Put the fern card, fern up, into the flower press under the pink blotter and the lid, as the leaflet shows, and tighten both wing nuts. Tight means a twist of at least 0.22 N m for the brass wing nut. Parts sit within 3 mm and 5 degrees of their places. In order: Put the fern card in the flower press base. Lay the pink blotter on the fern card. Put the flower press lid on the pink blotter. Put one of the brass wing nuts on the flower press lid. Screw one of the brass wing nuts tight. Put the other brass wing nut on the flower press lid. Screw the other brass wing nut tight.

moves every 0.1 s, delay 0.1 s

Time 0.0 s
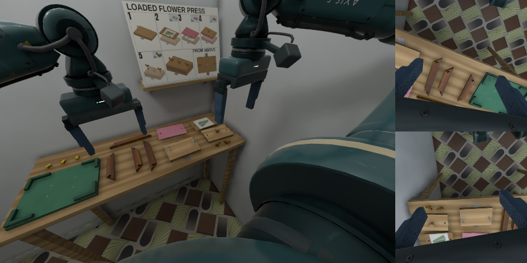C537 R523543329501600501421501438110e596500309 L451556315500600499421500439110e405519258

hold
B502501496
B509503487
B518507474
B528510461
B536513449
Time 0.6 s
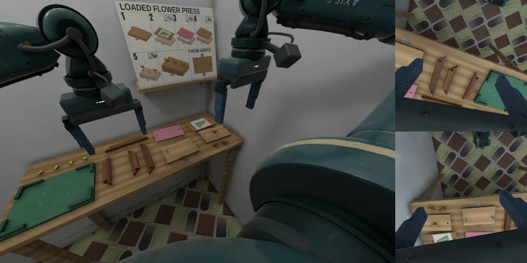C537 R523543329500600501421501438110e595500310 L451556315500600499421500439110e405519256

B543515440
B548516432
B552516427
B554517424
B554517424
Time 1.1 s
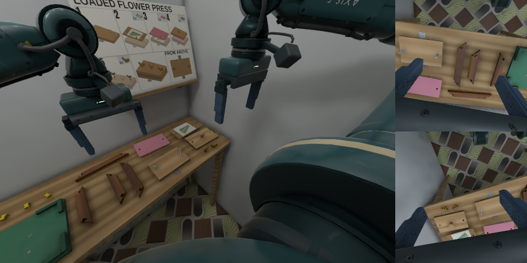C537 R523543329500600501421501438110e596500311 L451556315500600499421500439110e406519254

B553517424
B550516428
B545515435
B539513445
B532511455
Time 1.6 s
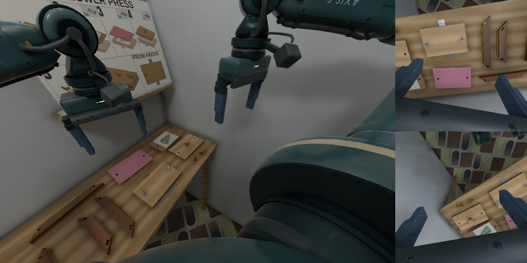C537 R523543329500600501421501438110e596500310 L451556315501600499421500439110e406519255

B523508467
B514505480
hold
hold
B500500500
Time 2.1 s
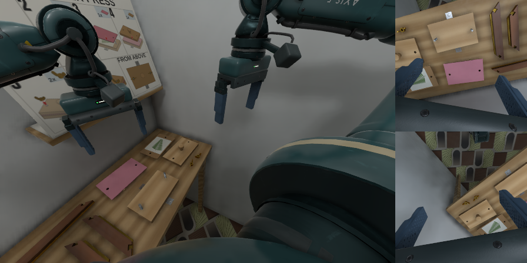C537 R523543329501600501421501438110e596500309 L451556315501600499421500439110e405519258

R500500501
R500502505500503501500
R501505510500507504500
R502508515501511506500
R502511522501514508500e510526509
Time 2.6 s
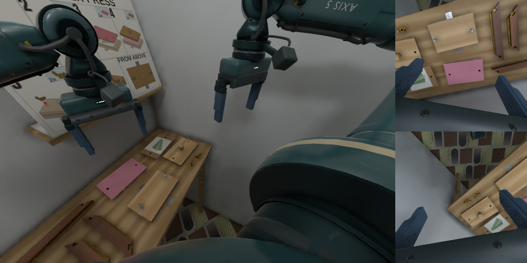C537 R524544332497600501417498444110e597502310 L451556315500600499421500439110e405519258

R502516527500517509500e511535512
R501521530499521510500e510541513
R498526532498523511500e507545514
R494530532497524511500e504548515
R489535531496524510500e499551517
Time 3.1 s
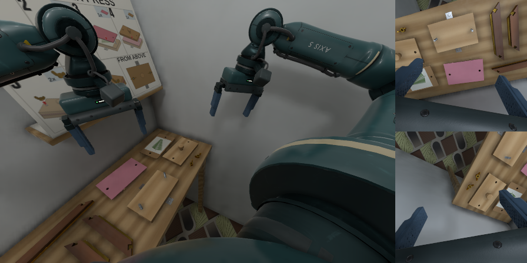C537 R524555347480598504404481477110e602520316 L451556315500600499421500439110e405519258

R484538528495523510500e492552518
R478540525495522509500e489552517
R473539520495520508500e484550515
R468535516495518507500
R466533511495515506500
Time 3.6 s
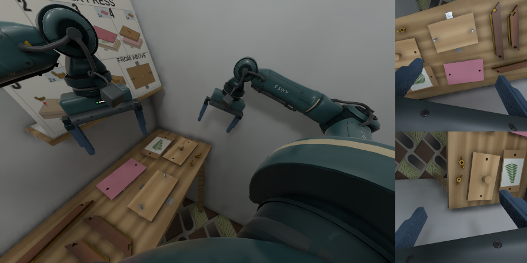C537 R514576360465594505408465519110e597548325 L451556315500600499421500439110e405519258

R466528507496512506500
R469523503497510505500
R473517501497508503500
R479512500498506502500
R487507500499503502500
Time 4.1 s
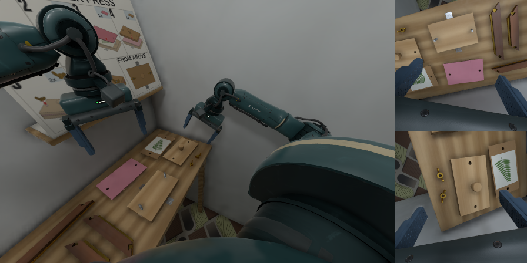C537 R498589362459591506417460539110e585565331 L451556315500600499421500439110e405519258

R495503500500501501500
hold
hold
R490505507495509500490 L502515509503496501460
R479512514490519499500 L504532519507492502460
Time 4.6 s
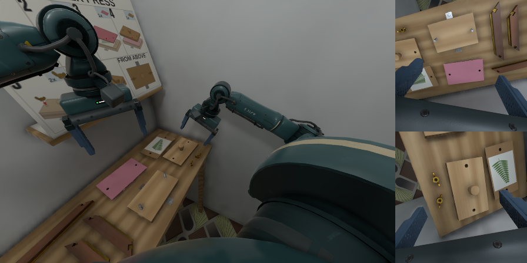C537 R495590363458590507419459542110e582567331 L451556315500600500421500438110e405519258

R470519521486527498500 L505545527510490502460
R465521525484533498500 L505549531512489502460
R461522527483536498500 L506552532513488502460
R461523527483536498500 L506552532514487501460
R460523527484537498500e444509505 L504550533514487500500
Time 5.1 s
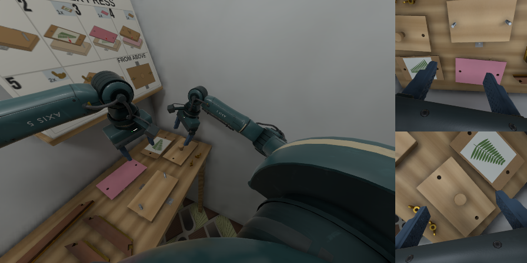C537 R478601375464593503456480587100e560575337 L454581330494598519435510425066e407529263

R459522527485538497500 L499547535514488500500
R459522526485538496500 L493544537514488500500
R460521526486538496500 L488541539515488499500
R466517522489532497500 L481534541515488498500
R472513517492525498500 L476530543515489498500
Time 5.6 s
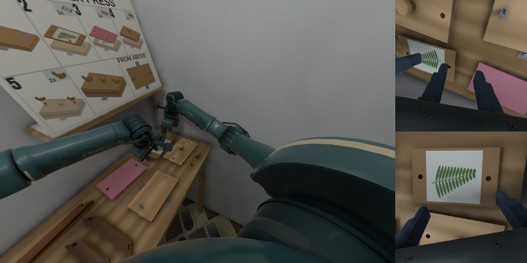C537 R457614389470596500522507597100e530575339 L451605349488591541453531417040e412542267

R485508509496514499500 L474524540513490498500
R495503504499505500500 L477518533511492498500
L485509519
L494503507503499500500
hold
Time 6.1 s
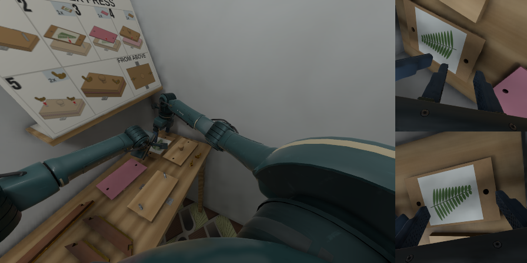C537 R452616392472596499539512591100e518570338 L441615365484583554465546418040e417552269

hold
R499506503 L498505502
R498512505 L496510505
R497517507500501500500 L495515506
R497519508 L494516506
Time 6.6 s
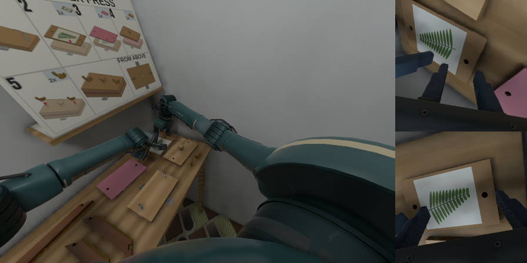C537 R452620393472596499539512591100e517569338 L439618366484583554465547419040e418554269

R496516505 L496513505
R497511501 L498509504
R498505497 L501505504
R499502496 L502502504
R499500496 L502500504
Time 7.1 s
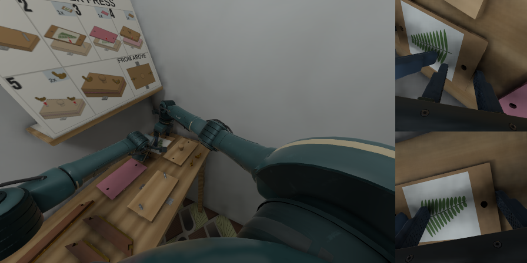C537 R450626394472596500539512591100e512568337 L438623369484583554465547419040e422557270

R498500496 L502499504
hold
R497500496 L502499503501501499500
hold
hold
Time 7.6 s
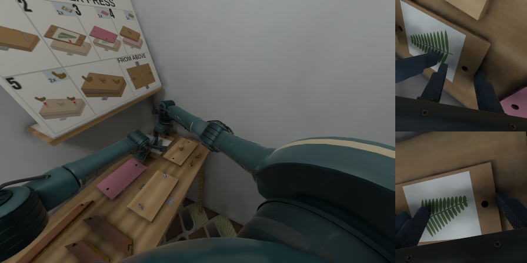C537 R450626394472596501540511591101e514569337 L438623369484583553465546418041e424558271

R500493492 L505492499
R502485487497499501500 L507484494
R504478479496499502500 L507477485
R504476469495500502500e521517499 L506474476
R504476461494500502500e521519497 L506476468
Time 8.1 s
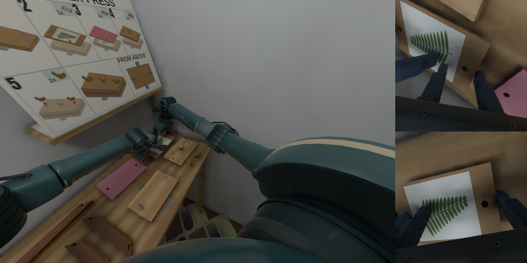C537 R452619389471596499540513591101e519572338 L440617364484583554465546418041e418554269

R505478457493499502500e520518496 L506479462
R506484453492499503500e520519494 L507486459501501500500
R507490452492500503500e519520491 L507492457
R507495452491500503500 L508496457501501499500
R508497452491499503500 L508498456
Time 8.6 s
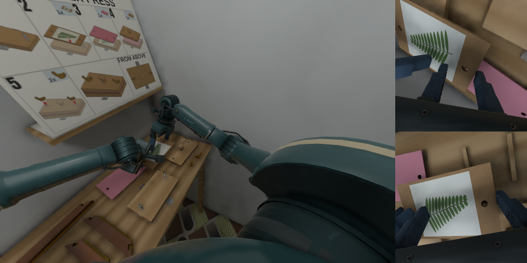C537 R455610367466594490540524588101e531582335 L443609342484583554464546419041e402547260

R509497451491499503500e521516491 L508499455
R509496452491500504500e523512493 L508499455500501500500
R508497453491500504500 L508499455
R508497453491499503500 L508500455
R509498455492499503500 L508501458
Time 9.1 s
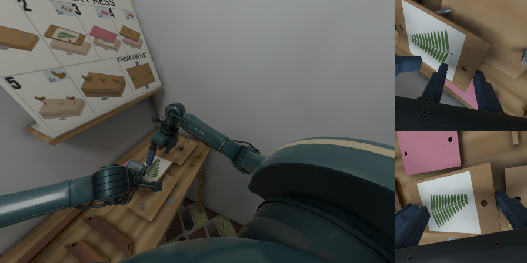C537 R459608343460589478539538584101e542590330 L447609318485583554463546419041e393546251

R509500461493500503500 L508502464
R507503472494500502500 L507503474
R506504483 L506504485501501500500
R503503492 L504503494
hold
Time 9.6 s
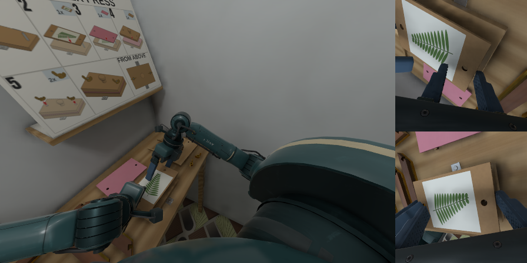C537 R463608328458586471538546581101e549595325 L451610303486583555463547420040e390548247

hold
hold
R499501498499499501500 L500500500500499500500
R498501498
R497501497499498500500 L499500499501498500500
R496501497 L499500499
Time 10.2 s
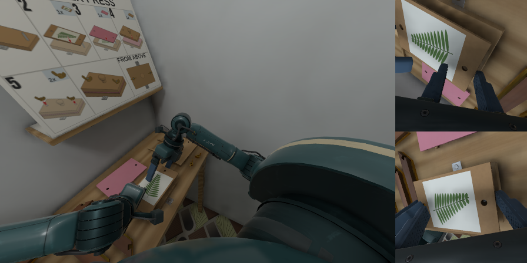C537 R463609328457585470537546581101e549596325 L451610303485583554463546419040e390548247

L500500500501499499500
L500500501
hold
hold
R499501499 L501501501
R499503499 L501503501
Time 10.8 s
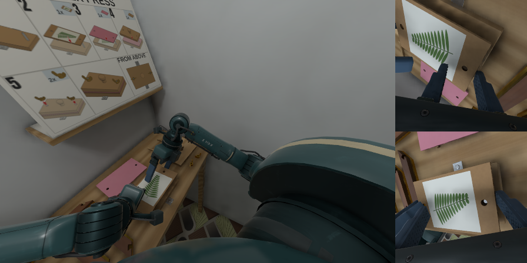C537 R462609328458586470536546581101e548595325 L451611302485583554465546419041e390548247

R499507499 L500506501
R499510499 L500509501
R500512499 L500512501
R500514499499499500500 L501513501
R499513499 L501512502
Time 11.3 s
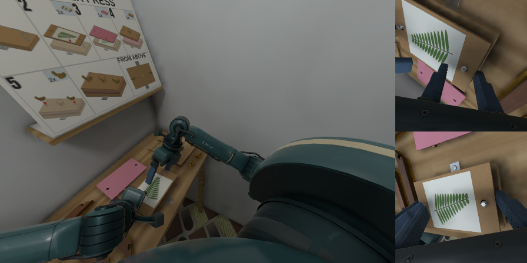C537 R462613328458586469536546581101e549596324 L451615302485583554465547419040e390551247

R499510499 L500509502
R499506498
L500501501
hold
hold
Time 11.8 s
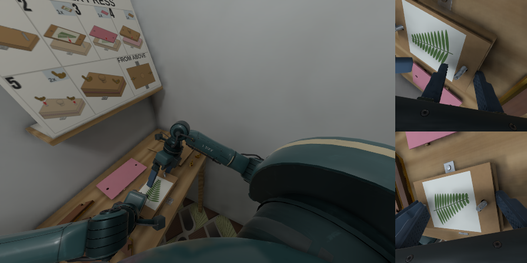C537 R462617328459586469536546581101e550597323 L451619302485583554465547419040e391553247

R500500500 L500499500
R501500502 L499499498
R501500505 L498499496
R500498507 L495498496
R494493508 L490493500
R486488508 L484489504
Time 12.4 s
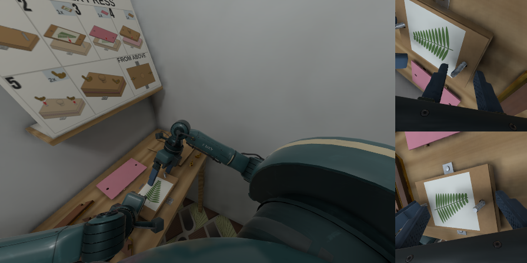C537 R462617329458585469535547581100e550597323 L450618301485582555465547419040e390553245

R477488510500501500500e474496506 L475489509500501500500
R470491514500502500500e468495506 L467491514500502500500
R465496516500504500500e466493505 L461495518500503500500
R463499517500505500500 L459499519500505500500
R462500517501505500500 L457500520500505500500
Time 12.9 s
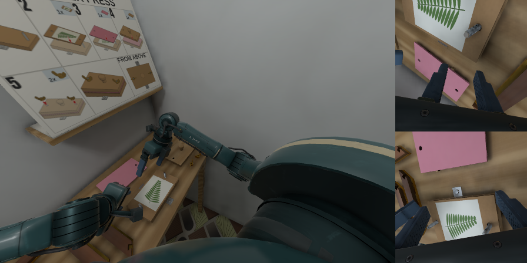C537 R450612336458585470538547580100e536594327 L435614307486582555463547420040e383546236

R463500517501505500500 L457501519500505500500
R467500515500504501500 L462501517500504500500
R472500513500504501500 L469500514500503500500
R484500508 L482500509500502500500
R494500503
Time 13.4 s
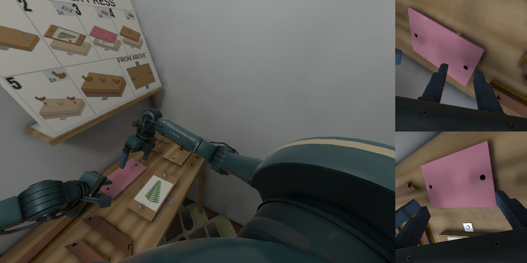C537 R432613344455585473544547576100e520587328 L415615316491583556456547423040e379543227

hold
hold
R495505502 L497505503
R490511504 L494511506500501500500
R487515505500501500500 L492516507e502503505
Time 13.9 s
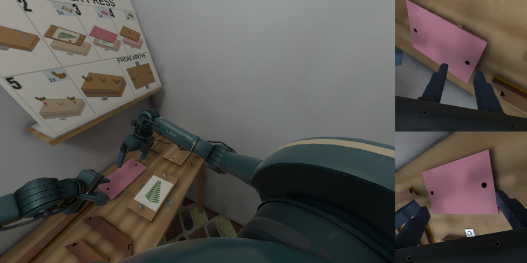C537 R429614345455585474545547576100e518587328 L412615317491583556456547424040e379543227

R487515505 L492516507e503504507
R491512503 L495513506e502507504
R495509501 L498510503
R497505498 L501505503
R498503496 L502502504
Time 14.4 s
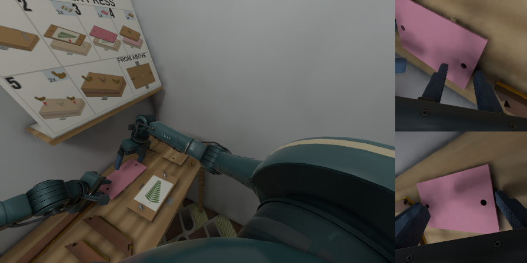C537 R424620347454585474545547576100e514586327 L409623320492583556455547424040e380546230

R498500496 L503500505
R497500495
L503499504
hold
hold
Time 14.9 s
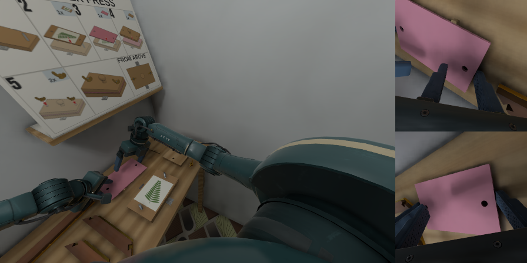C537 R424621347455586476546546576101e513586326 L410623321491583555455546423041e381546231

R501493494 L507492501
R506485492 L511485499
R514479489499498501500e511506501 L519478495502500500500
R520477486 L525475492502499500500
R526477484498497501500 L531475489501498499500
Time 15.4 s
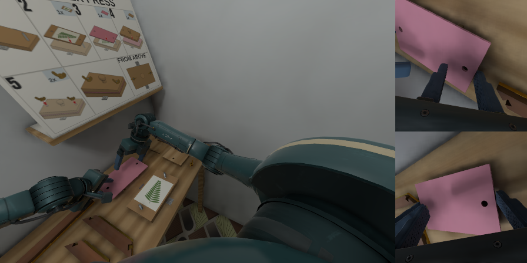C537 R427616345455586476545545577101e516587327 L413618320491583555455546423041e380544231

R530479482498497501500 L535477487501498499500
R533484481498496501500 L539482485501498499500e505493512
R535490480498496500500 L540488484501497499500
R537495479498496500500 L542494483501497499500
R537499479498496500500 L542498482501497500500
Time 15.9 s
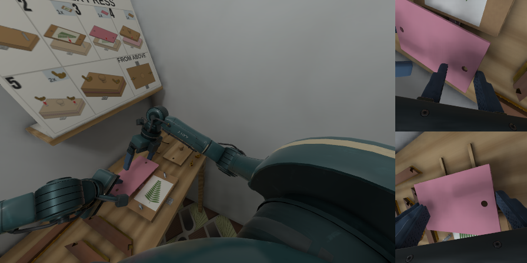C537 R443606337456586474542545579101e530591328 L431608312488583554459546421041e382540235

R534501481 L539500484501498500500
R530502483498497500500e527509492 L534501486501498499500
R522504487e520508492 L525502491
R514505490499498501500 L517504494
R506503494 L508503498501500500500
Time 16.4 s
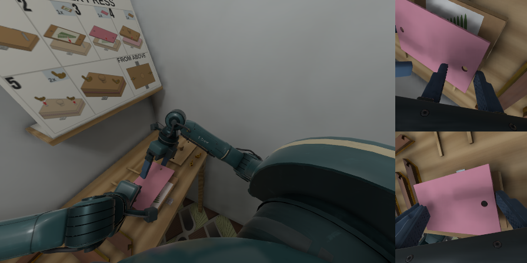C537 R460607329458586471538546580101e545595326 L449609303486583554463546419041e389544246

R502501496 L503500501
hold
hold
R499501498 L501500502
R499501498498500500500 L500501503
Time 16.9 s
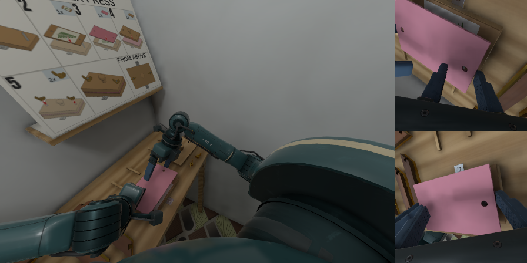C537 R462607328457586471537546581101e547596325 L451609302486583554463546419041e390545247

R499501498
R499500498499500500500
hold
hold
R499501497 L501501502
R499503497 L501503501
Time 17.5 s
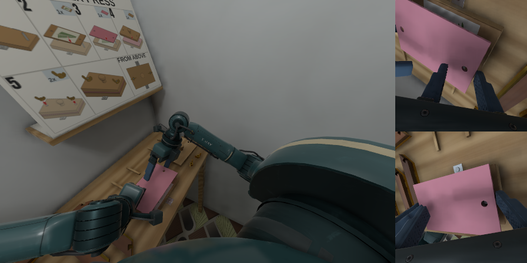C537 R462608328458586471538546580101e547596325 L451610303486583554463546419041e390546247

R499506497 L501505501
R499509497 L501507502
R499511498 L500511502
R499513498 L501513502
R499513497 L501512502
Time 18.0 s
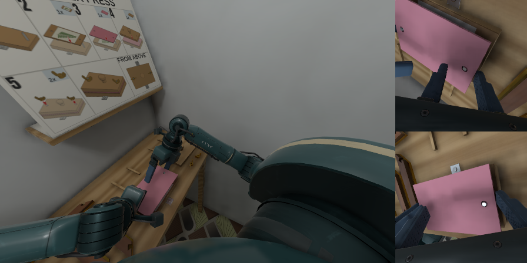C537 R462611328458586471538546580101e548597324 L451614302486583554463546419041e390548247

R499511497 L501510502
R499507497 L500506502
hold
hold
hold
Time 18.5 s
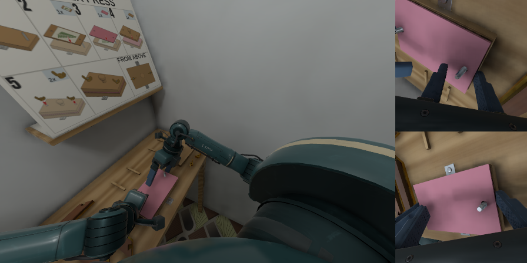C537 R462616328458586471538546580101e549598323 L451618302486583554463546419041e391551247

R500500499 L500499500
R501500501 L499499499
R502499503 L498498497
R502497505 L498497495
R502491505 L498492495
R503486505500500500460 L498486496
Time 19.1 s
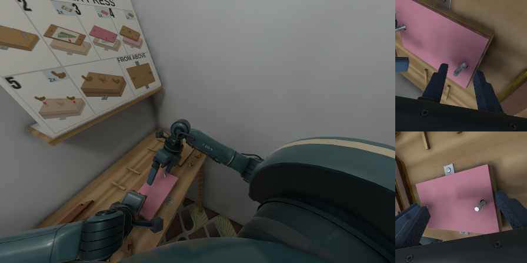C537 R462615329458586470538547580100e550597323 L450617301486583554463547420040e390551246

R505481511503499497460 L496481494
R508479520506498493460e496474524 L494479491500501500474
R509485533509498489460e499462532 L489480485498506498500
R510494544510498487468e498460530 L485483479497511496500
R511501550511497487500e494465524 L480488474496515494500
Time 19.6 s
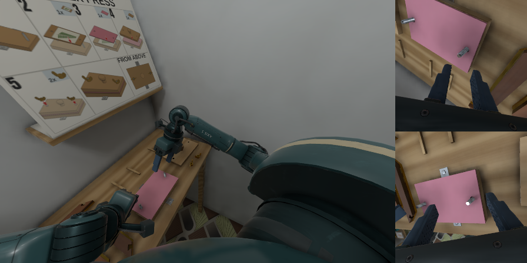C537 R465607338466591476540537584069e548587332 L447608297489583554460546421026e385544240

R511504551511497487500 L478493471495516494500
R512508553511498487500 L477495469494517494500e482480434
R511510552510498487500 L477495469494517494500
R512513546509497488500 L477494469494517494500
R511513536507498490500 L477494469495517494500
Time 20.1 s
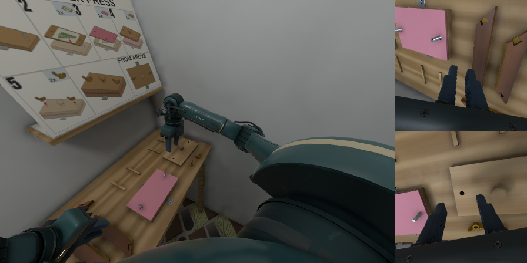C537 R472610366490599493541510590046e542573341 L436604281513588546444545431014e374534207

R507509521505499494500 L476494469495517494500
L477494469495517494500
L479495472495515494500
L483496477495513495500
L490498486497508498500
